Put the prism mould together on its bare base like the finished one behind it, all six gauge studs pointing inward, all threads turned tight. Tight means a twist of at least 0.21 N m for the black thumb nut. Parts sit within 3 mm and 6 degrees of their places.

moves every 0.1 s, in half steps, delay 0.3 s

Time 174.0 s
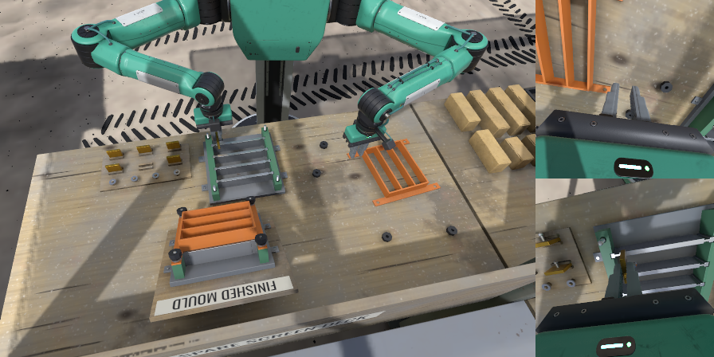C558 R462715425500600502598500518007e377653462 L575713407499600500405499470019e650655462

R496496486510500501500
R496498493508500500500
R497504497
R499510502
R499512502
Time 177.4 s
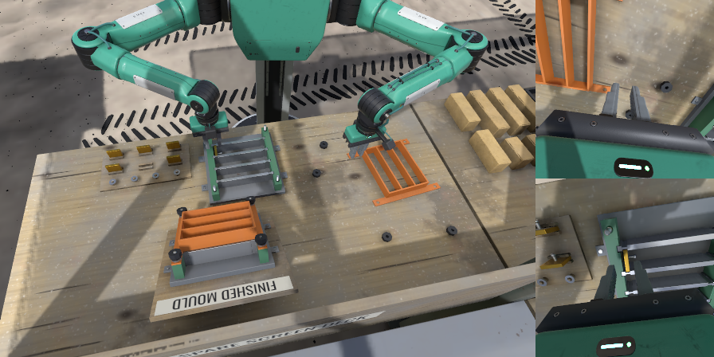C558 R458718421501600499597499525039e375656463 L575713407499600500405499470019e650655462

R440504493498420499500e475500537
R440506493498420499500
R440504493500420500500
R441506494499420502500
R441506494499422502500
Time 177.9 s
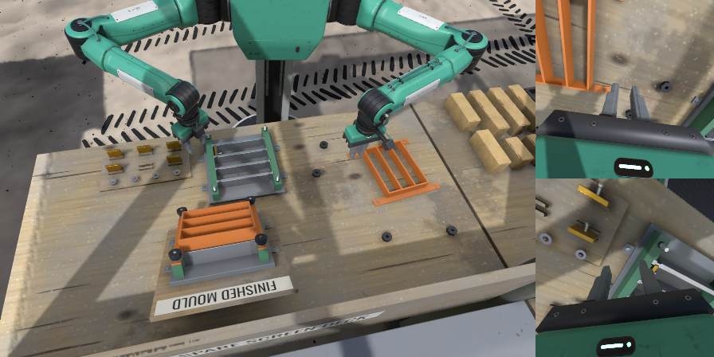C558 R443718418501600499560500580044e368655472 L575713407500600500405499470019e650655462

R447504495500428500500
R461502497500446500500
R478500498500466500500e495496509
R490500499500484500500e500496500
Re501500498
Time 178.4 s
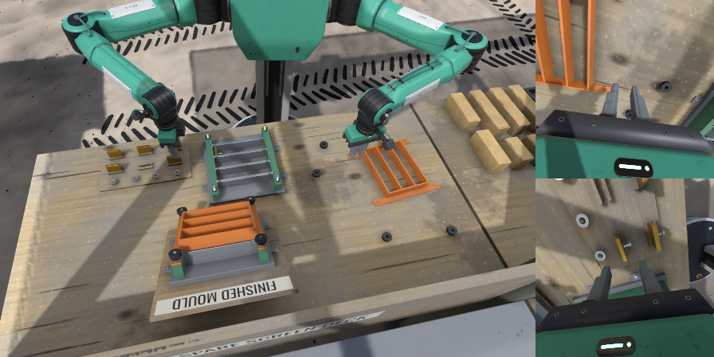C558 R427720416501600499493501600044e362656482 L575713407500600500405499470019e650655462

hold
hold
R493510502499502502476
R489524503
R491530502500502500500
R496530501
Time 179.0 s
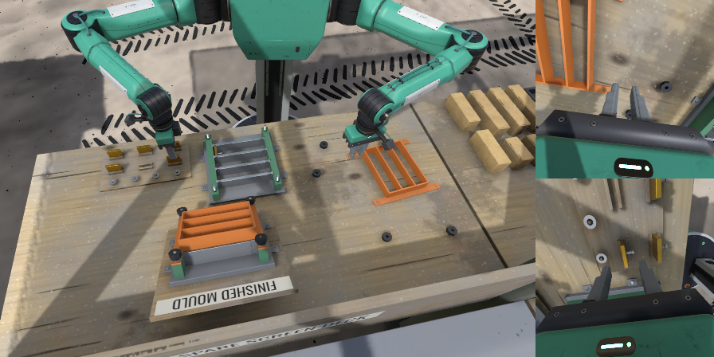C558 R425720416501600499482501598044e361656484 L575713407500600500405499470019e650655462

R499524502
R501516502
R501506502
hold
hold
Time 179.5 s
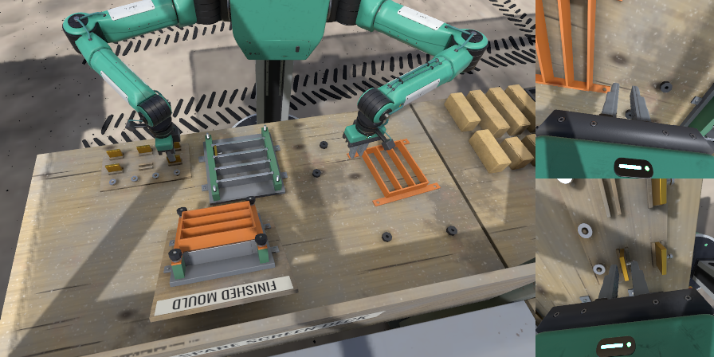C558 R423728416500600499484501599020e361659484 L575713407500600500405499470019e650655462

R499498502500500500480
hold
hold
hold
R502498501
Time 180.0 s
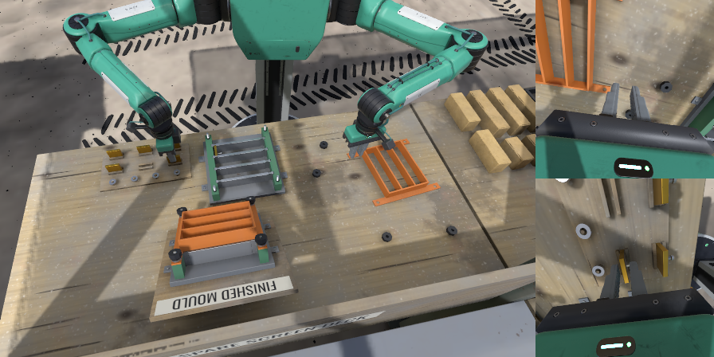C558 R423729416500600499484501599008e361659484 L575713407500600500405499470019e650655462

hold
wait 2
R501488502
R501474502
R504456501498504499500
R508446502498510499500
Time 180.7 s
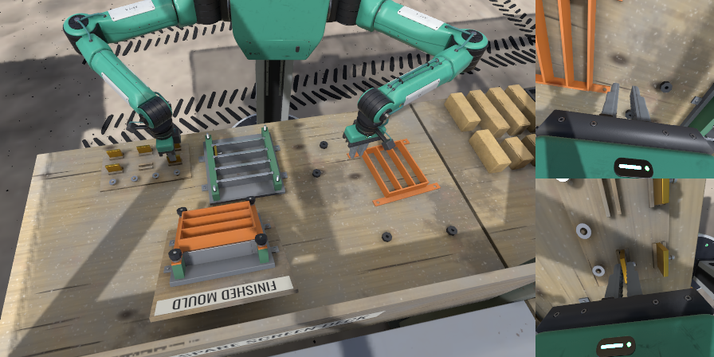C558 R423729416500600499484501599007e361659484 L575713407500600500405499470019e650655462

R522450502500524500500e509480484 Le497504497
R540462499502540501500
R557474498500558500500
R567484498500570500500
R571488499500574500500
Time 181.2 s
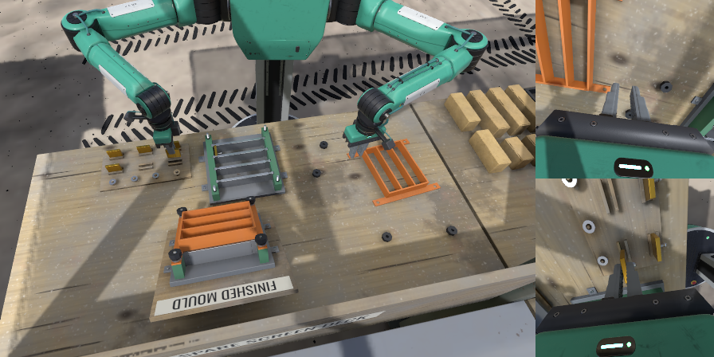C558 R426718416501600499493501600007e361656484 L575713407500600499405500470019e650655462

R569490499500576500500e533490449
R569494499500576500500
R571496499498576499500
R569498499498576499500
R567498498501574498500
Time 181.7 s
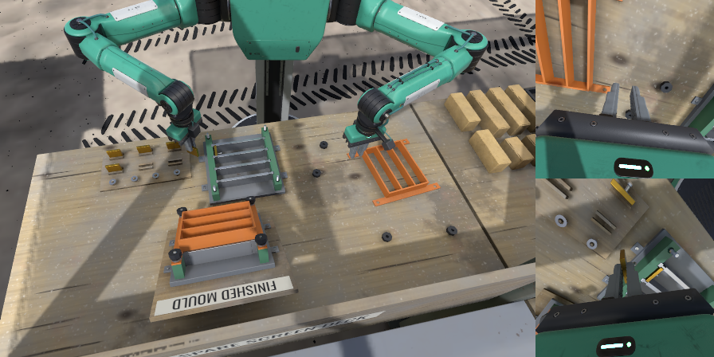C558 R443714415500600499555500584007e369653471 L575713407500600500405499470019e650655462

R556498499501562498500
R544500500500548500500e532494468
R524500503500528500500
hold
R499498502
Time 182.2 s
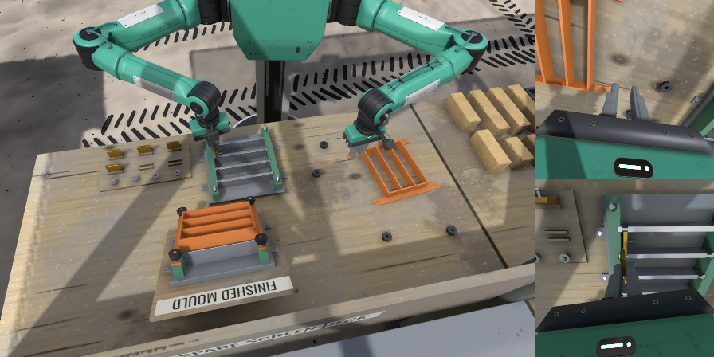C558 R462714414501600499595500530007e379653459 L575713407500600500405499470019e650655462

hold
hold
hold
R499498498502500501500
R495498495506500502500
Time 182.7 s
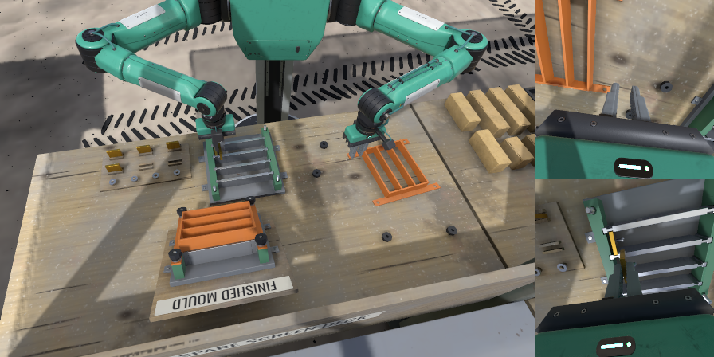C558 R465714414501600499598499518007e381652457 L575713407500600500405499470019e650655462

R493498488510500503500
R492498483513500504500
R490498483514500502500
R490496483514498502500
R493496488512498501500
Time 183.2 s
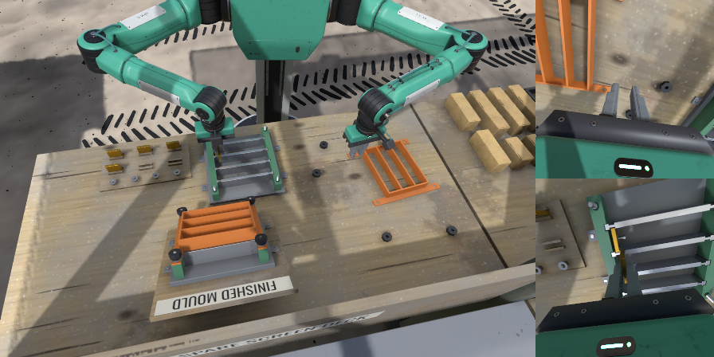C558 R464714412499600505598500518007e383652455 L575713407500600500405499470019e650655462

R496498493508500502500
R499504498
R499508502
R499512502
R498512501
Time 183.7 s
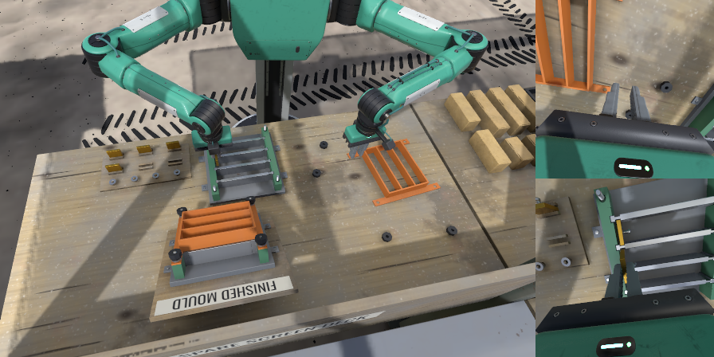C558 R462715408497599516598500519007e387653452 L575713407500600500405499470019e650655462

R498508499
R501504498498500499500
R499504502486500498500
R498508508476500495500
R498516508476500495500
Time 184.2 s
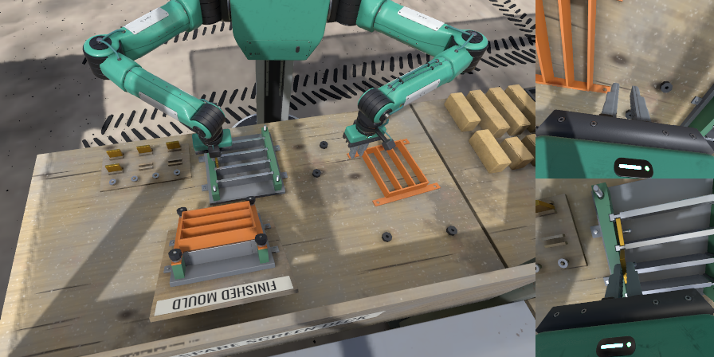C558 R462718407497599516598500519007e387654452 L575713407500600500405499470019e650655462

R498520508484500498500
R500520506
R501518504498500499500
R499514502
R499508502
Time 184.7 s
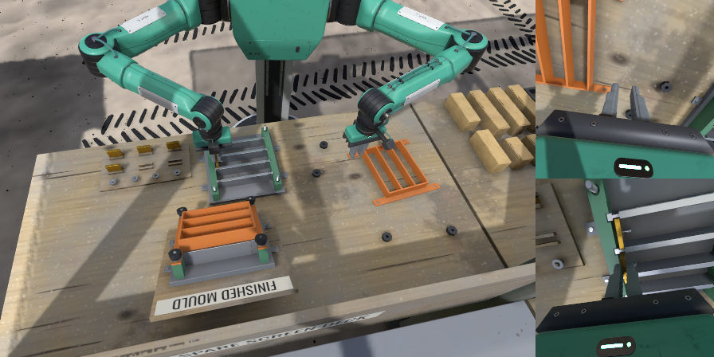C558 R462722409500600499598500519007e382656456 L575713407500600500405499470019e650655462

hold
hold
hold
R499500502500500500510
R499500502500500500509
hold
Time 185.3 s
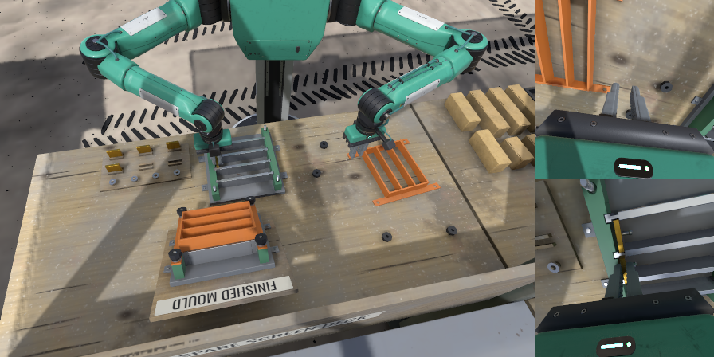C558 R462725409500600499598500519007e382658456 L575713407500600500405499470019e650655462

hold
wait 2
R499496502
R499492502
R497488503500496500500
R491484508500490500528
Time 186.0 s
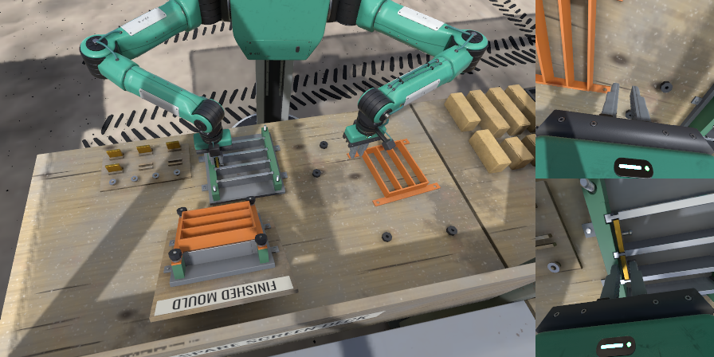C558 R462725409500600499598500519016e382658456 L575713407499600500405499470019e650655462

R474486518500472500500e477488523
R457488527500450500500e465490536
R441490537500434500500e457496548
R434494541500426500500e449498560
R430496542500422500500e453500563
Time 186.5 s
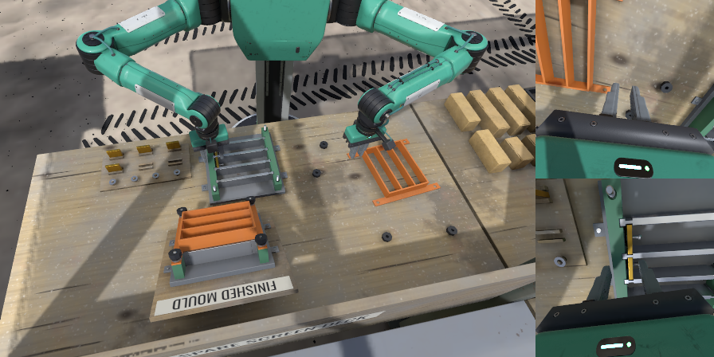C558 R458722411500600499594500535044e379656459 L575713407499600500405499470019e650655462

R432494541500420500500
R432494541500420500500
R432498543502420501500
R434496541500424500500
R440494537500430500500
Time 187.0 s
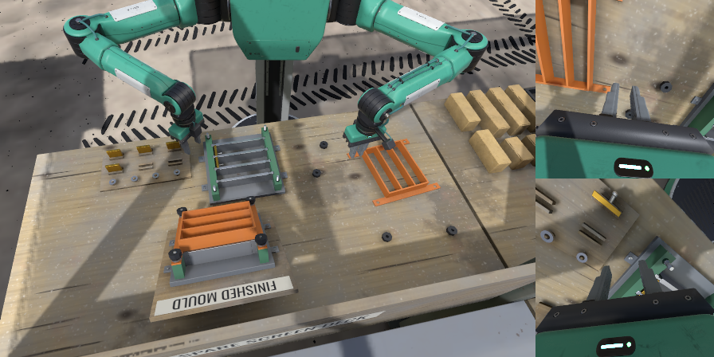C558 R439721422500600499547501588044e366655476 L575713407499600500405499470019e650655462

R454494529500448500500
R474496518500468500500
R489498509501484502500
hold
R502498501500500500500
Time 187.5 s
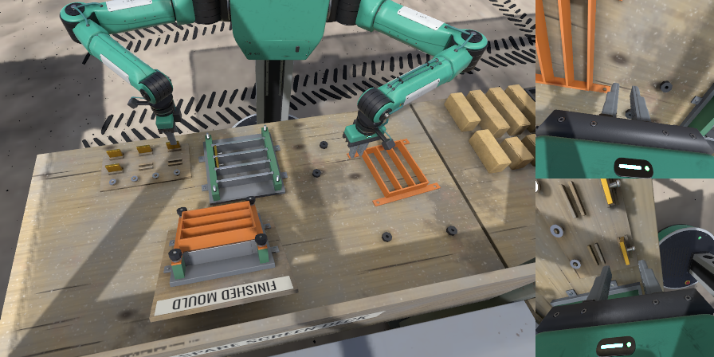C558 R423720431501600499488502599044e356657495 L575713407500600499405499470019e650655462

hold
R499500502500500500476
R494512500
R490524499
R492530500
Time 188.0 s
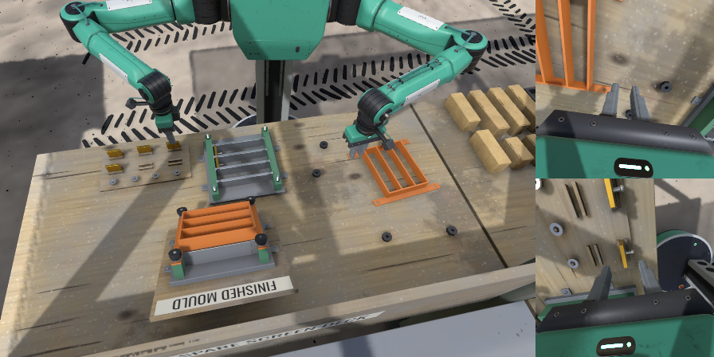C558 R422720431501600499483501599044e356657497 L575713407500600500405499470019e650655462

R496530501e500502494
R499524502e502498492
R502516501
hold
hold
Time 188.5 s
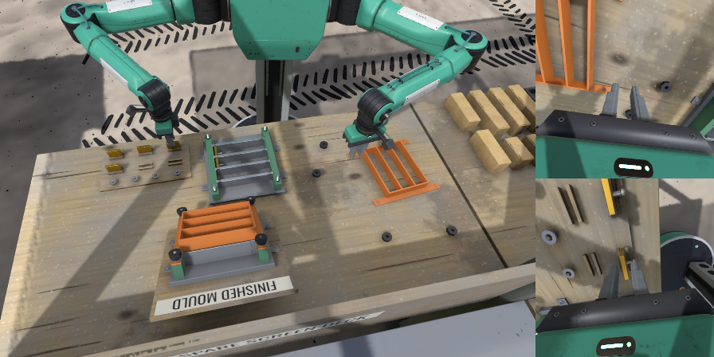C558 R420727431500600499483501599020e356658497 L575713407500600500405499470019e650655462

R499498502498500499480
hold
R501498502500500500500
hold
hold
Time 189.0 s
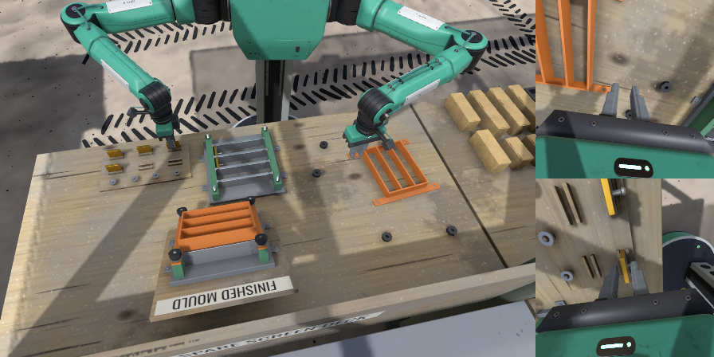C558 R420729431501600499483501599020e356658497 L575713407500600500405499470019e650655462

hold
hold
hold
R500486500
R502470501
R506452502500496500500
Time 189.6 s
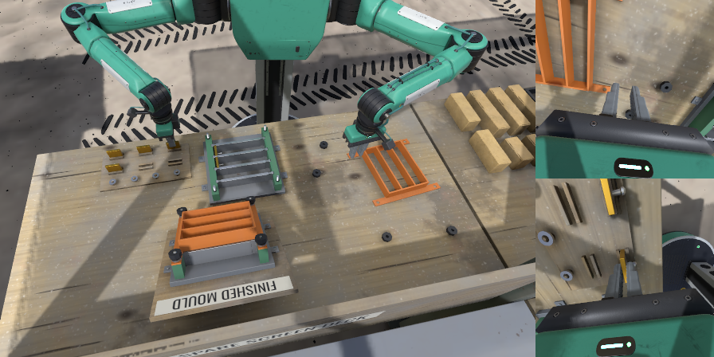C558 R421729431501600499483501599007e356658497 L575713407500600500405499470019e650655462

R514440502500490500500
R540438499500478500500
R566444494500464500500
R586452491499450502500e532478424
R596462490500442500500e544476413
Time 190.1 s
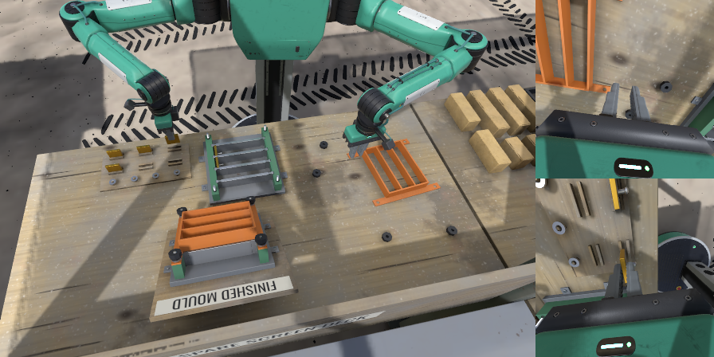C558 R423718430501600499477501597007e356656497 L575713407500600500405499470019e650655462

R605474490500438500500e552482407
R609488491500436500500e561490403
R609498490500436500500e566490407
R607506489500436500500
R607510491500438500500
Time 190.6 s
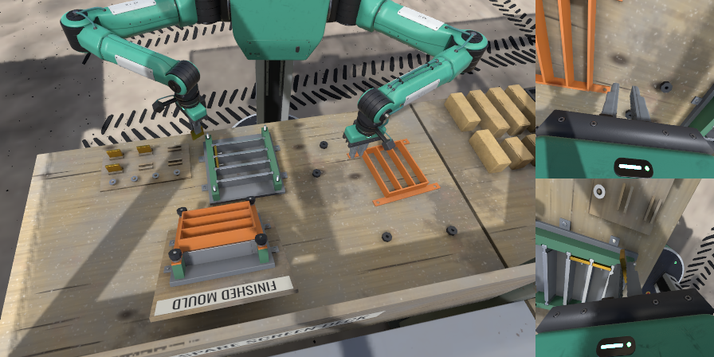C558 R448708428500600499432501573007e365651477 L575713407500600500405499470019e650655462

R607512491499438498500
R605516490499438498500
R601514489500438500500e592504433
R588514492500446500500e582500446
R570512495498458499500e563508462
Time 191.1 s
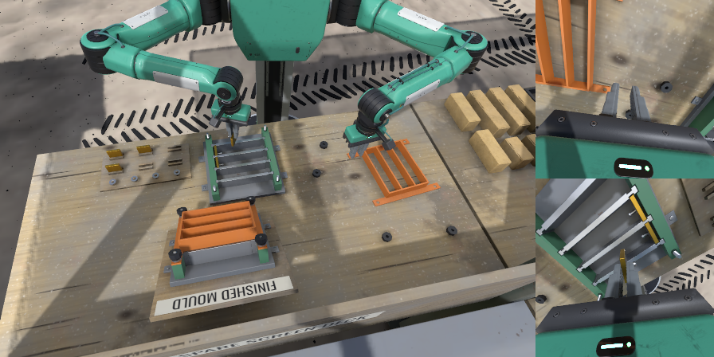C558 R479711425500600499402501520007e387650452 L575713407500600500405499470019e650655462

R536506498499478498500e535512481
Re507504496
hold
R497498503
hold
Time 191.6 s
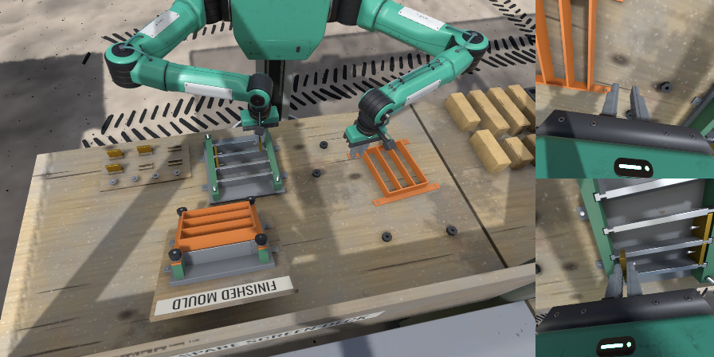C558 R497714423501600499402500482007e405652440 L575713407499600500405499470019e650655462

hold
R500498506498500501500
R501498511494500500500
R503498518488500497500
R506496523487498496500
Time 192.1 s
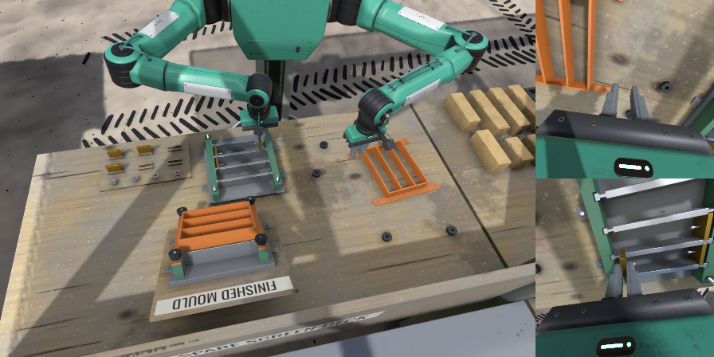C558 R497714423501600499402501482007e405652440 L575713407499600500405499470019e650655462

R506496523486498498500
R509498521486500498500
R508498517490500499500
R502498513492500500500
R500504508
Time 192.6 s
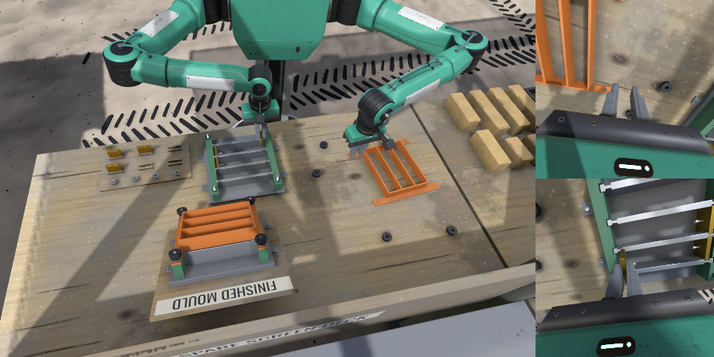C558 R499714428503599488402500481007e405651440 L575713407499600500405499470019e650655462

R499510504
R499512502
R498510501
R497508503
R498506506502500501500
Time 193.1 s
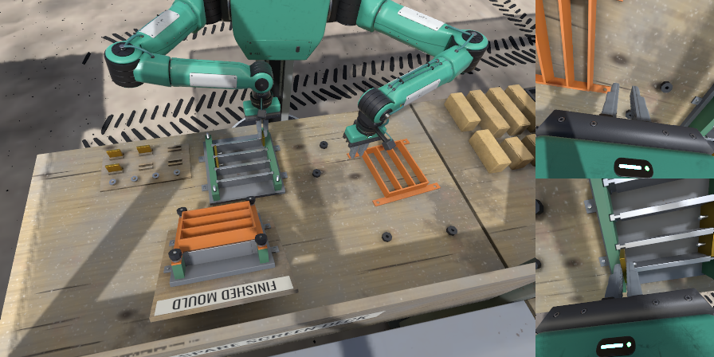C558 R500716430503599483402500481007e406651440 L575713407499600500405499470019e650655462

R499506504512500501500
R501508498524500503500
R501516498524500505500
R501520498515500504500
R500520500
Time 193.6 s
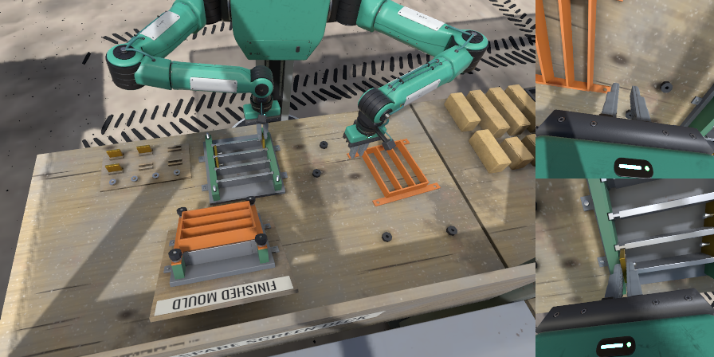C558 R500719429502599489402500481007e406653439 L575713407499600500405499470019e650655462

R498518499
R498512501
R498506501
R499502502
hold
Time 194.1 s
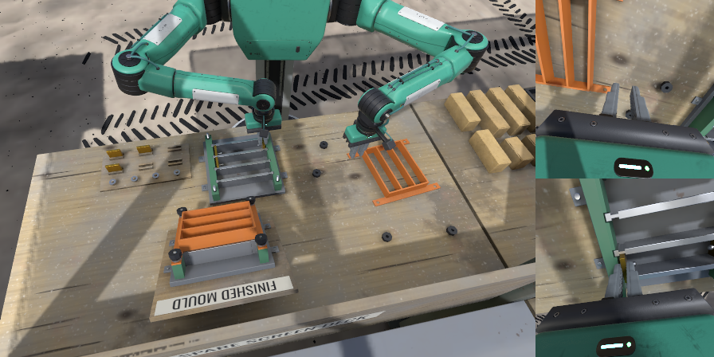C558 R500724429500600499402500481007e408657438 L575713407499600500405499470019e650655462

hold
R499500502500500500510
R499500502500500500509
hold
hold
hold
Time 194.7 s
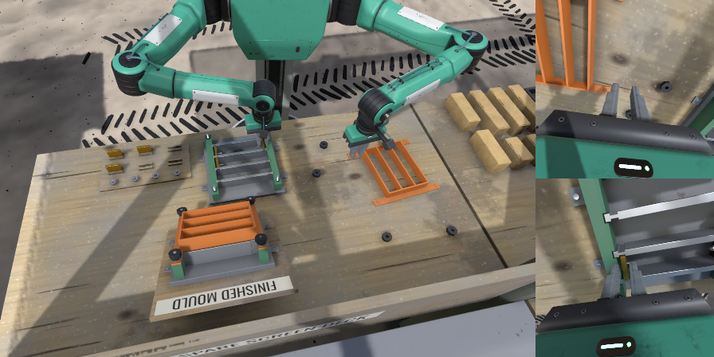C558 R500725429500600499402500481017e408657438 L575713407499600500405499470019e650655462

hold
R499492502
R498482501
R495468503
R487460502500504500528e488472507
R466464501500516500500
R442476500500526500500
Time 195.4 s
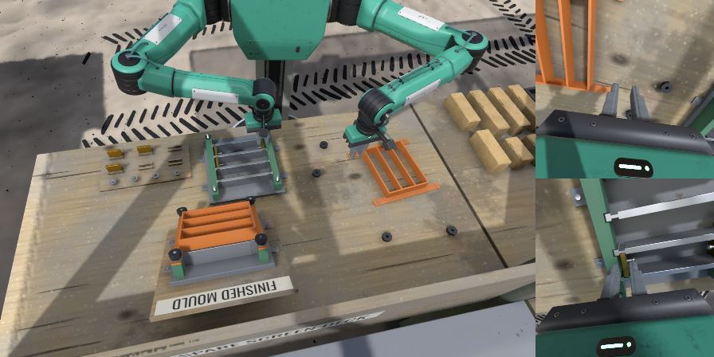C558 R500723429500600499402500481016e408657438 L575713407499600500405499470019e650655462

R416488501501536498500
R402496501500542500500
R398498502500544500500
R396498499500546500500
R396500499500546500500e423502574
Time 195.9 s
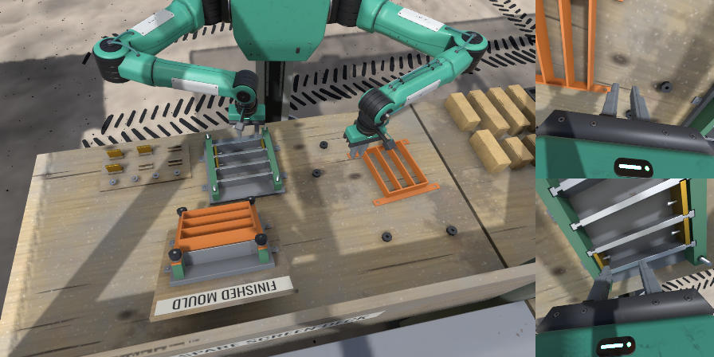C558 R485716428500600500400500504044e396652445 L575713407499600500405499470019e650656462

R398500500500544500500e431496576
R399500502500544500500
R398498500499544502500
R398498500499546502500
R400504501500544500500
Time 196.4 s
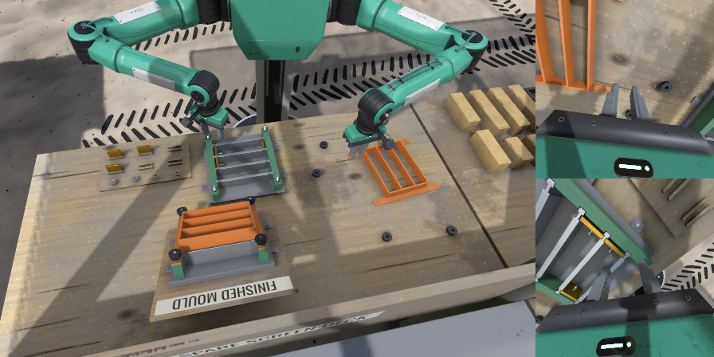C558 R456716428501600499411501546044e373652465 L575713407499600500405499470019e650655462

R400506501500544500500
R400506501500544500500e470502570
R401506499500544500500
R401508499499546502500
R404508500499542502500
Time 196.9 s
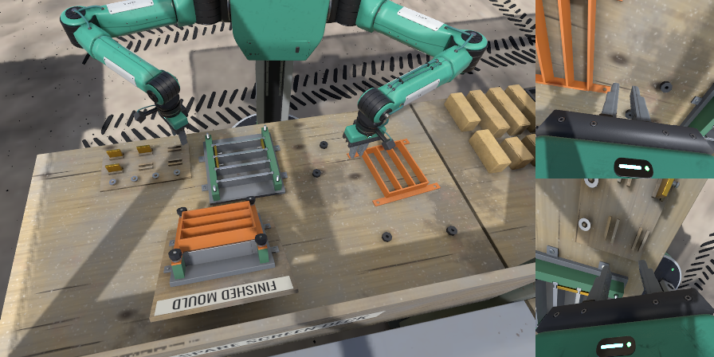C558 R427717427501600499440501580044e359655488 L575713407500600500405499470019e650655462

R411506499499538502500
R437504503500528500500
R464500502500518500500
R483498501
R496498501499502502500
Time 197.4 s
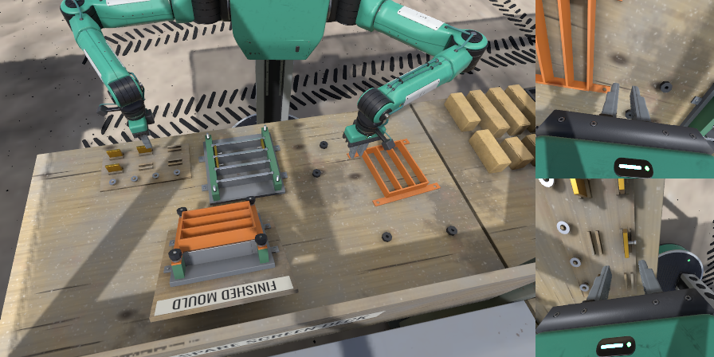C558 R401720426501600499475501597044e353657506 L575713407500600500405499470019e650655462

R502498501
hold
hold
hold
R496512501500500500476
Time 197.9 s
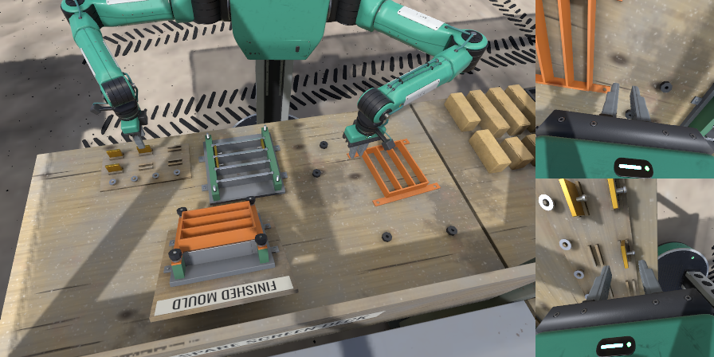C558 R398720426500600499481501598044e353657508 L575713407500600500405499470019e650655462

R489524501
R491530502500498500500
R497530503
R499524502
R501516502
R501506502
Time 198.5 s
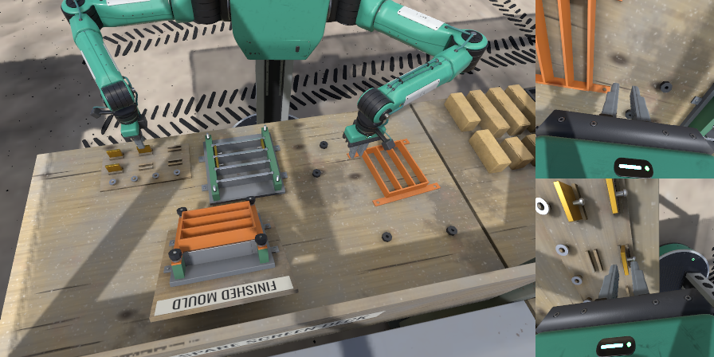C558 R396725426500600499480501598020e353658508 L575713407500600500405499470019e650655462

hold
R502498501500500500480
hold
R501498502
hold
